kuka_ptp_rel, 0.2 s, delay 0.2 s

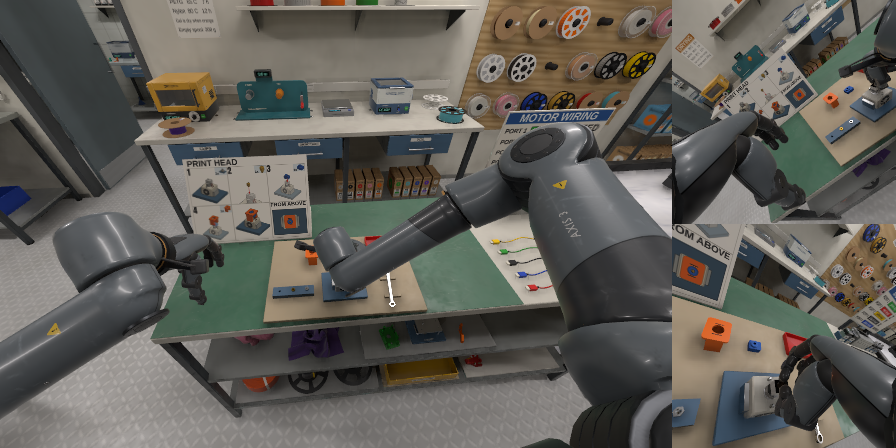R joints 94 49 -120 112 51 -70 139, 571 -147 103, 1 1 -100, 77 -64 1, 0, tips 17 35 107, 25 55 109, 6 44 71, -13 41 63. L joints 26 63 -29 142 42 -87 57, 482 157 264, 0 0 -100, -99 15 0, 69, tips 17 -4 124, 27 -89 125, 6 -90 125, -13 -40 66. Torso joints 757. Camera 131 -20 668, 73 -17 -66, -22 -98 0

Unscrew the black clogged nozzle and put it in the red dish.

R: PTP_REL {A1 -1.59, A2 5.59, A3 -0.96, A4 -1.91, A5 -9.79, A6 17.81, A7 -16.75}
R: GRIP(0.2)
R: SET_middle({middle_x 0.0, middle_y 0.1, middle_z -1.6})
L: PTP_REL {A1 -0.13, A2 0.08, A3 0.13, A4 0.04, A5 0.05, A6 0.08, A7 -0.04}
L: GRIP(68.5)
